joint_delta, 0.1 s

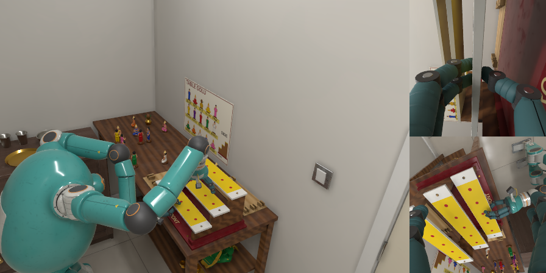R joints 106 96 -61 94 117 -103 -129, 438 -371 1165, 9 20 -98, -94 35 -1, 126, tips 0 -75 145, 12 75 146, -12 74 146. L joints 128 -19 -130 85 -137 100 -26, 483 -152 936, 100 -1 5, 5 2 -100, 2, tips 0 10 145, 12 -9 146, -12 -9 146. Torso joints 453. Base. Camera -89 -1210 1907, 50 74 -45, 85 -53 5

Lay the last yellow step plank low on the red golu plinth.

Rt500499500i500500500m500500500 L478503503491481510490498t500473484i500522488m500526485 B500500500
